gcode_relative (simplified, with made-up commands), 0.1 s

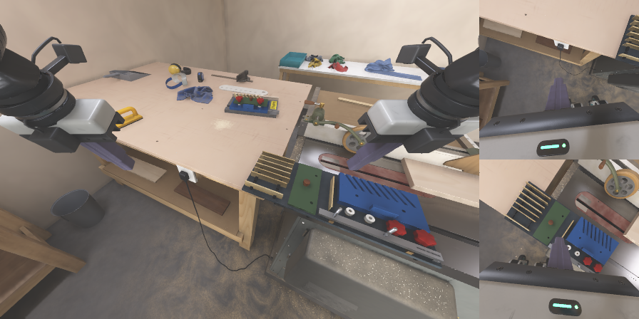R 409 -264 1114, 31 0 -95, 0 -100 0, 0. L 409 259 1114, 31 0 -95, 0 -100 0, 0. Base. Head 0 44. Camera 152 0 1374, 72 0 -69, 0 -100 0

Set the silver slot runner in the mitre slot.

T2 G91 G1 X0.0 Y0.0 Z0.0 A0.0 B0.0 C0.0 S0.4
M100 (base) 14.4 -0.4 -3.0
